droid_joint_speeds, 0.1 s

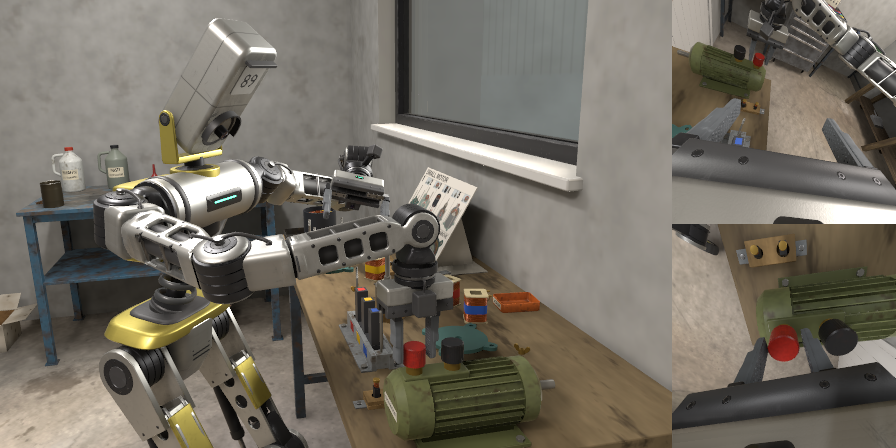R joints 83 19 -73 61 -103 100 86, 568 -139 155, 0 -1 -100, 73 68 0, 45. L joints 46 65 -27 136 -80 55 10, 364 99 306, 33 -83 -46, -85 -47 25, 110. Torso joints 377. Base. Camera 837 -955 584, -43 87 -24, 90 43 -3

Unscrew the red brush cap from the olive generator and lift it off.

[0.00, 0.00, 0.00, 0.00, 0.00, 0.00, 0.10, 0.59, 0.00, 0.00, 0.00, 0.00, 0.00, 0.00, 0.00, 0.00, 0.000, 0.000, 0.000, 0.00]
